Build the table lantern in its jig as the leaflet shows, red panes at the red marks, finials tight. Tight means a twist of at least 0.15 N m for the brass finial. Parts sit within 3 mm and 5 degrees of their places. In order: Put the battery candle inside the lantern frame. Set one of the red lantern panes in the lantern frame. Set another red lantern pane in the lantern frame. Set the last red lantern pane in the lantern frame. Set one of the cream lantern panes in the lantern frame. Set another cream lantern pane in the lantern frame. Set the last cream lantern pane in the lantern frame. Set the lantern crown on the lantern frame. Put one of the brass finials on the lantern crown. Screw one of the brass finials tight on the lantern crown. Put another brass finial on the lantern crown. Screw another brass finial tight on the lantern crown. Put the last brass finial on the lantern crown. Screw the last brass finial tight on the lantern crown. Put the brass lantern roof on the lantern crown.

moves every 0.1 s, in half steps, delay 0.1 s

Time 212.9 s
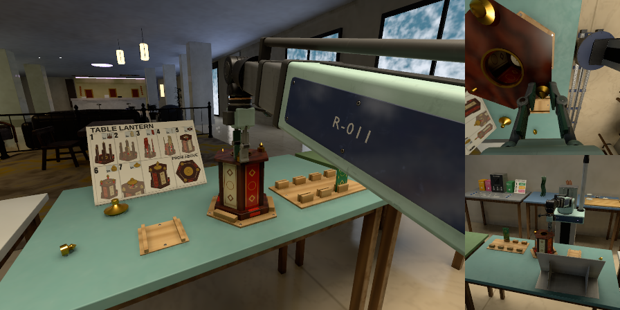C515 R506542398500600500536500407024e514491375

R498498499500648500500
R498498499500648500500
R498498499500648500500
R498498499500640500500
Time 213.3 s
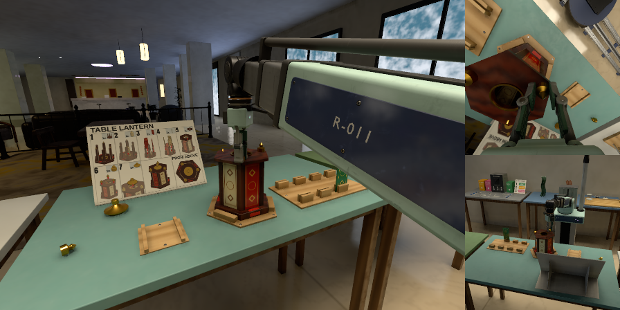C515 R506542398500600500455500411024e514491376

R498498499500602500500
hold
hold
hold
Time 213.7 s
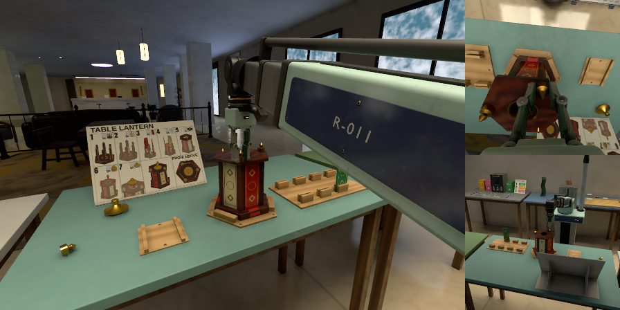C515 R506542398500600500416500446024e514491375

hold
hold
R500498500500454500510
R500498500500408500509
R500498500500372500500
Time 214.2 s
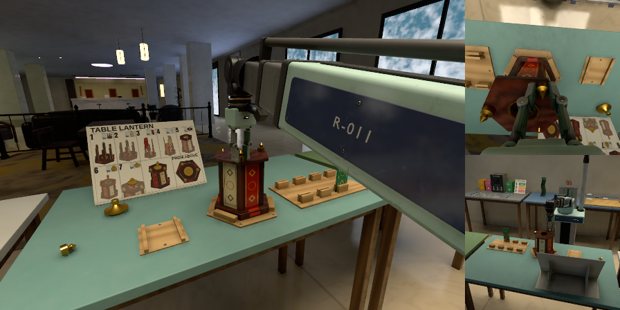C515 R506542398500600500418500443024e514491375

R500500500500358500500
R500500500500354500500
R500500500500352500500
R500500500500352500500
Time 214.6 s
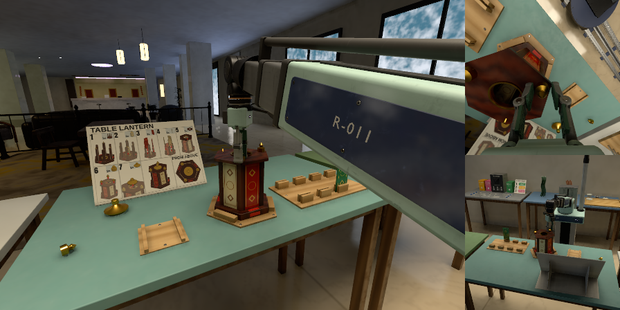C515 R506542398500600500479500402033e514491375

R500500500500352500500
R500500500500352500500
R500500500500352500500
R500500500500354500500
